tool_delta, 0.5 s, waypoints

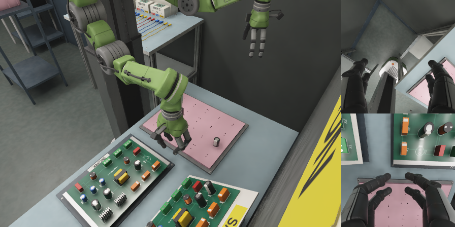R -13 619 464, -1 100 0, -81 -1 59, 30, tips 18 -23 146, 18 23 147, -18 22 147, -18 -23 147. L 329 490 881, 0 100 0, -5 0 -100, 126, tips 18 74 147, 18 -74 147, -18 -74 147, -18 74 147. Base. Camera 682, -2 71 70, 100 3 0

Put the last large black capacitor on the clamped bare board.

R359400500501500506501t500500500i500501500m500499500r500500500 L500500500500500500500 B500500500
